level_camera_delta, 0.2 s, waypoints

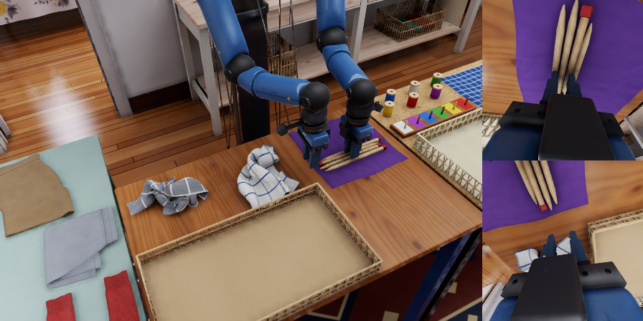R 149 792 801, 1 100 0, 32 0 -95, 30. L 290 844 881, 0 100 -1, -40 1 92, 20. Base. Camera 872, -5 70 72, 100 7 0

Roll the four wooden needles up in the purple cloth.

R517504496500500500500 L504484499500499500504 B500499500
